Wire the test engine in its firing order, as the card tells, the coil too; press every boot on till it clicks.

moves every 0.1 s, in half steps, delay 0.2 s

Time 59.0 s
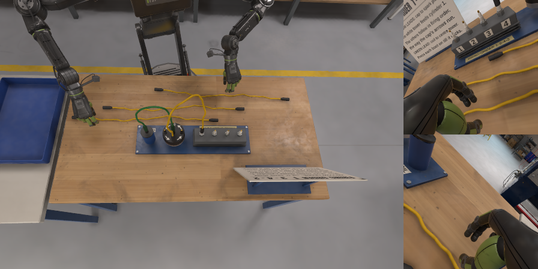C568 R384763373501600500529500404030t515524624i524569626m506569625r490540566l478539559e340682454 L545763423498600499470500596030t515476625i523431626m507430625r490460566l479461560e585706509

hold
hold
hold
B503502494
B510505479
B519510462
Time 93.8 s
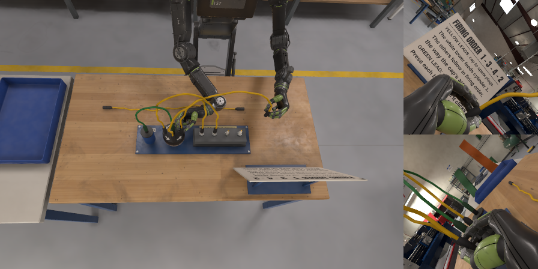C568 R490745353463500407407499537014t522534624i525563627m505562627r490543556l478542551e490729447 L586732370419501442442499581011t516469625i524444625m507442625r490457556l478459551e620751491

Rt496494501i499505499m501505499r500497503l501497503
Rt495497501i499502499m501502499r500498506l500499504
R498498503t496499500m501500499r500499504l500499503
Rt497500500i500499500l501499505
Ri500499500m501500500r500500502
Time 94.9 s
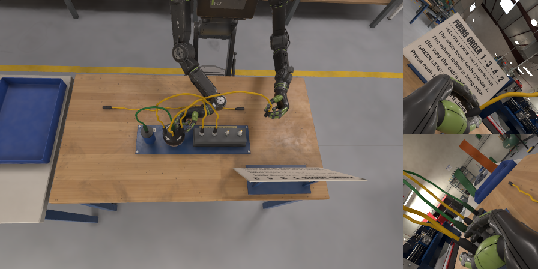C568 R491744353463501407407499537025t515527625i524567625m507567625r490540565l479539560e490729447 L586732370419501442442499581011t516469625i524444625m507442625r490457556l478459551e620751491

hold
Rm499501501
R500496509
R502494517m499502501
R507490529m500501500
R512482541500498500500
R513478546500492500500m500499500 L499498502498496499500
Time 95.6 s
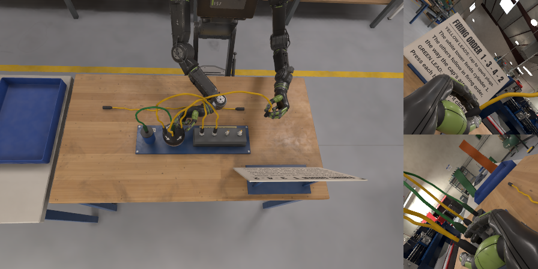C568 R491743356463501407407499537025t515527625i524567625m506567626r490540566l479539560e487731448 L586732370419501442442499581011t516468624i524444625m507442625r490457556l478459551e620751491

R506472542498486499500m500499500e446516518 L500500500498492499500
R497470537498478499500e433514522 L503500499499490502500
R489468533500470500500e424520538 L509502496500486500500
R484468532498464499500e417518545 L513504493500484500500
R481470533498462499500 L513504493500482500500
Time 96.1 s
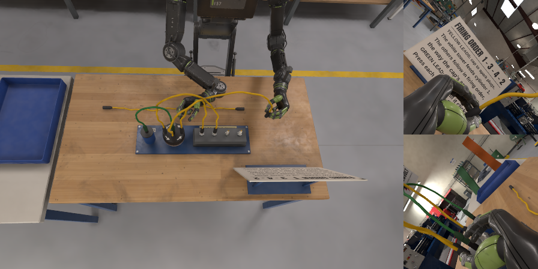C568 R494737366476501403403500524025t515527625i524567625m506567626r490540566l479539560e472737456 L588733369422500437437500578011t516468624i524444625m507442625r490457556l478459551e612753492

R482472536497464501500 L516502493500482500500
R481476538497464501500 L517500491500482500500
R483480539498462499500 L519500490500482500500
R483484539498462499500 L519500490500484500500
R482486536498464499500e413458541 L518500489498484499500
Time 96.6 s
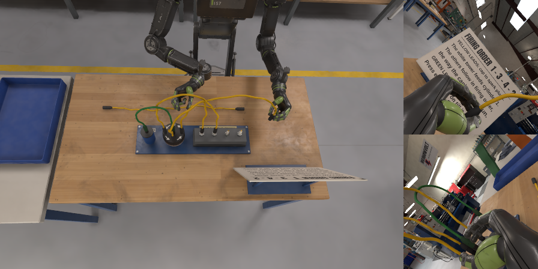C568 R490730375511501401401500489025t515527625i524567625m506567626r490540566l479539560e447735468 L592734366434500425425500566011t515468624i524444625m507442625r490457556l478459551e598755491

R483490534500466500500 L518498489497484501500
R488494530500470500500 L516500493500486500500e469496490
R493496521500478500500 L512500495500490500500e482498492
R498496512499488502500 L508498498500494500500e490498494
Le495500497
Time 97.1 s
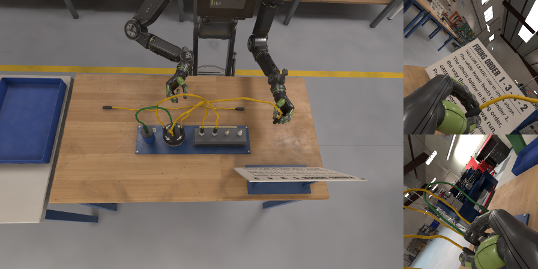C568 R487728384541501409409501459025t515527625i524567625m506567626r490540566l479539560e428725478 L597734363445500417417501555011t515468624i524444625m507442625r490457556l478459551e589754488

hold
hold
R501496503
hold
hold
R503496502 L503496504
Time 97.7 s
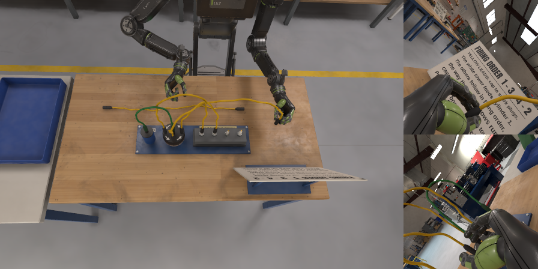C568 R487728385544501410410500456025t515527625i524567625m506567626r490540566l479539560e427724479 L598734362446500416416501554011t515468624i524444625m507442625r490457556l478459551e589754488

hold
L503498502
hold
L502498501499500502500
hold
hold
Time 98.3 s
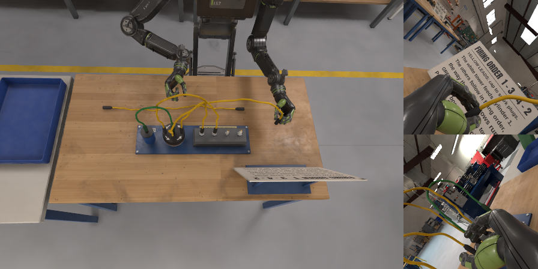C568 R487728385544501410410500456025t515527625i524567625m506567626r490540566l479539560e427724479 L598734362446500416416500554011t515468624i524444625m507442625r490457556l478459551e589754488

hold
B500499500
B500493503
B499483506
L496496503 B498473510
B497464513
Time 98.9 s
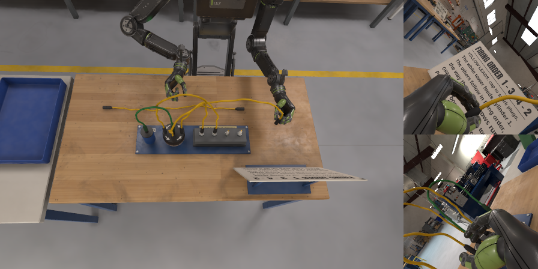C568 R487728385545501410410500455025t515527625i524567625m506567626r490540566l479539560e424724478 L597735363447499415415500553011t515468624i524444625m507442625r490457556l478459551e586754488

B497455516
B497448519
B497444521
B497442521
B497441521
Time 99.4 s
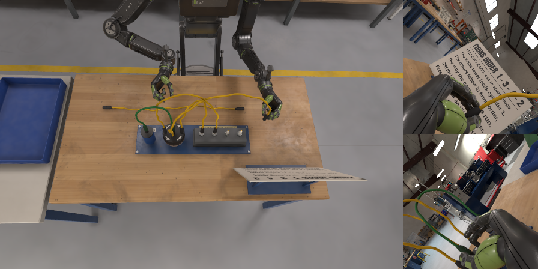C568 R469728383550501413413500450025t515527625i524567625m506567626r490540566l479539560e402724472 L581734368452500412412500548011t515468624i524444625m507442625r490457556l478459551e562754492

L501498503 B497441521
B497444521
B497449519
B497456516
B498464513
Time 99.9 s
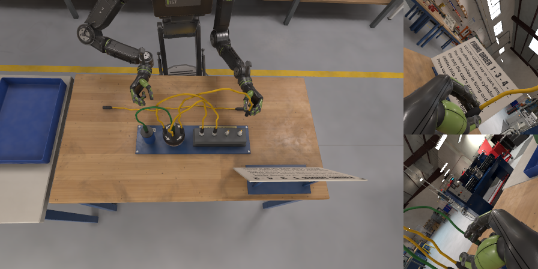C568 R448728378557500418418500443025t515527625i524567625m506567626r490540566l479539560e375724462 L561734373459500409409501541011t515468624i524444625m507442625r490457556l478459551e533754495

B498473510
B499483506
hold
hold
hold
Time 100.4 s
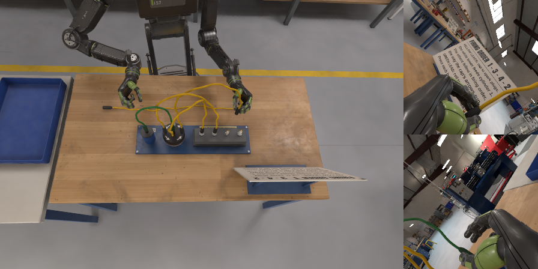C568 R440728376559500420420500441025t515527625i524567625m506567626r490540566l479539560e364724457 L553734374462500407407500538011t515468624i524444625m507442625r490457556l478459551e522754496

hold
hold
hold
hold
hold
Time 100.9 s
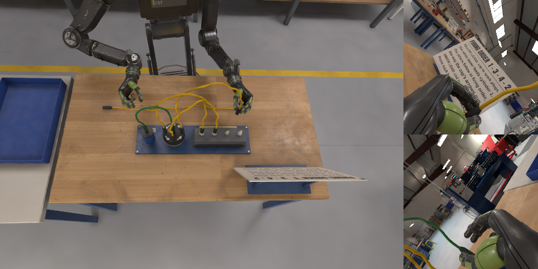C568 R440728376559501419419500441025t515527625i524567625m506567626r490540566l479539560e364724457 L553734374462500407407500538011t515468624i524444625m507442625r490457556l478459551e521754496

hold
hold
hold
L495498493
L487500482
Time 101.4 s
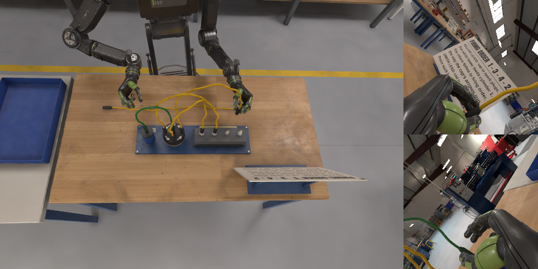C568 R440728376559501419419500441025t515527625i524567625m506567626r490540566l479539560e364724457 L553734374462500407407500538011t515468624i524444625m507442625r490457556l478459551e521754496

L479502463502500501500i498508497e496490470
L473504450e497488460
L472502448e495484456
L473504450e494484458
L480504459502500501500e495484463
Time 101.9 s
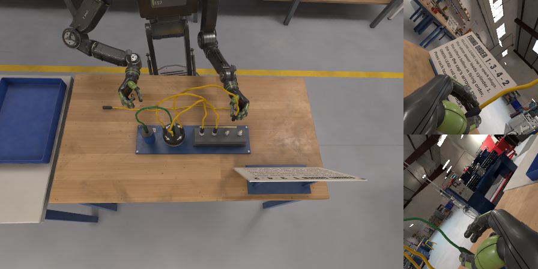C568 R440728376559501419419500441025t515527625i524567625m506567626r490540566l479539560e364724457 L547735363462500407407500538011t516468624i524443625m507442625r490457556l478459551e520751487

L485506469e497488473
L492504482
L496508491
L501510498
L502510501
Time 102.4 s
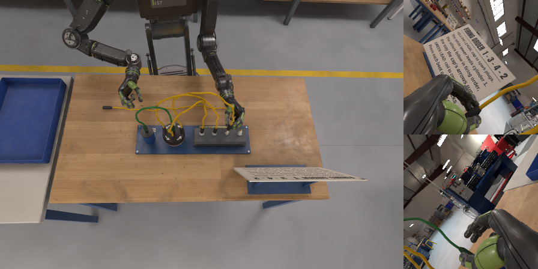C568 R440728376559501419419500441025t515527625i524567625m506567626r490540566l479539560e364724457 L543738355462501407407499538011t516468624i524443625m507442625r490457556l478459551e519748481

L503510504
L501510503e511502501
L501508503
L502504501
hold
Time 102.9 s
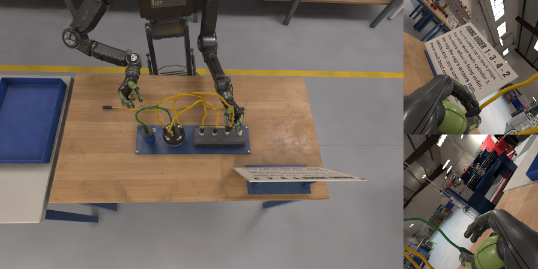C568 R440728376559501419419500441025t515527625i524567625m506567626r490540566l479539560e364724457 L543741355462501407407499538011t516468624i524443625m507442625r490457556l478459551e520749481

L501498503
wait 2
L501502503t502478492i498510496m499510495
L501508503t503470488i497514495m498513493
L502512501t503469487m498514493
L499514502i497515494
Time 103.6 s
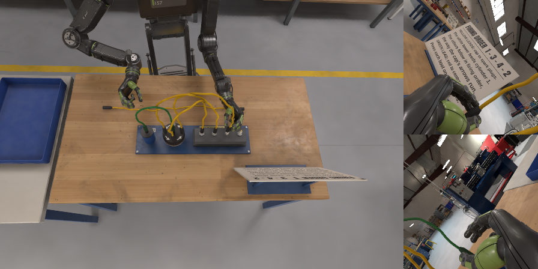C568 R440728376559501419419500441025t515527625i524567625m506567626r490540566l479539560e364724457 L543742355462501407407499538010t516468624i524443625m507442625r490457556l478459551e520749481

L499518502m500516492
L499522502
L498522503
L496522503
L496522503
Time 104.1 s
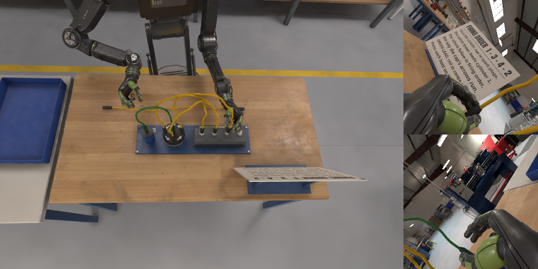C568 R440728376559501420420500441025t515527625i524567625m506567626r490540566l479539560e364724457 L543744355462500407407500538010t517467624i524442626m509442625r490457556l478459551e520748481

L497522505
L499522506
L500522504
L502524501
L502524501e512502502
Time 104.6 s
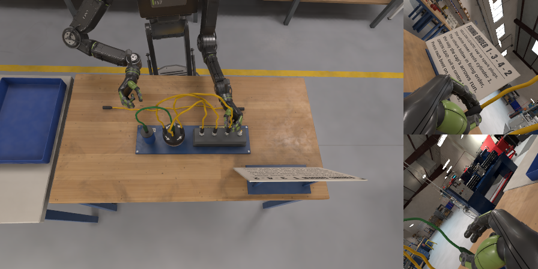C568 R440728376559500420420500441025t515527625i524567625m506567626r490540566l479539560e364724457 L543744355462499407407500538010t517467624i525442626m510441626r490457556l478459551e520749481

L502524501
L501520498
L498520499t500471487
L496520500
L496520500
